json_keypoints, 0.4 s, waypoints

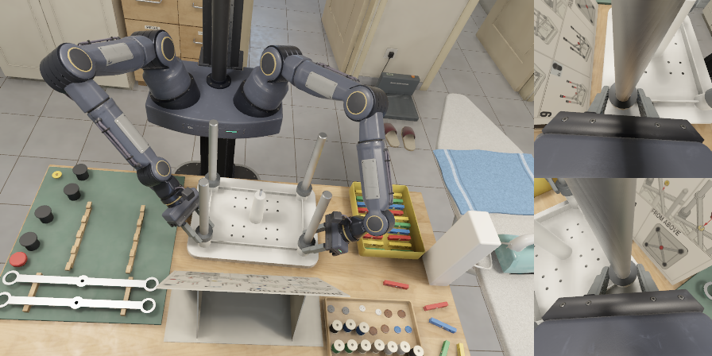R 543 4 83, 36 61 -70, 86 -50 1, 49. L 554 307 82, -7 -71 -70, -100 9 0, 49. Base. Camera 1086 64 1061, -61 10 -79, 0 99 13
{"right": {"points": [499.9, -69.7, 167.6, 513.5, 20.8, 82.8, 572.9, -13.7, 83.3]}, "left": {"points": [562.1, 391.4, 166.7, 519.6, 309.8, 82.3, 588.5, 303.5, 82.0]}, "base": [0.0, 0.0, 0.000]}

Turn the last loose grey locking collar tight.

{"right": {"points": [494.2, -66.2, 167.5, 510.6, 26.5, 83.1, 575.8, -19.4, 83.0]}, "left": {"points": [571.9, 389.6, 167.5, 516.2, 314.0, 82.6, 595.0, 299.0, 82.2]}, "base": [0.1, -0.2, 0.000]}
